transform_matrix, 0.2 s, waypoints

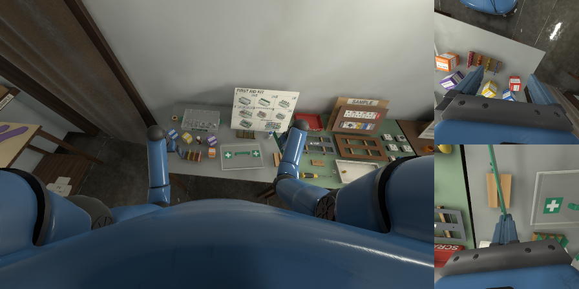R 490 -419 130, 1 0 -100, -16 99 0, 2. L 435 247 196, 4 1 -100, 0 100 1, 94. Base. Camera 93 -2 938, 47 -1 -88, -3 -100 0
right matrix: -0.987 -0.163 0.006 0.490 -0.163 0.987 0.004 -0.419 -0.007 0.003 -1.000 0.130; gripper: 0.002
left matrix: -0.999 0.000 0.038 0.435 0.000 1.000 0.008 0.247 -0.038 0.008 -0.999 0.196; gripper: 0.094
base: 0.000 0.000 0.000

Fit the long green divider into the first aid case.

right matrix: -0.899 -0.439 0.013 0.521 -0.438 0.899 0.015 -0.391 -0.018 0.008 -1.000 0.138; gripper: 0.000
left matrix: -0.999 0.000 0.038 0.435 0.000 1.000 0.007 0.247 -0.038 0.007 -0.999 0.196
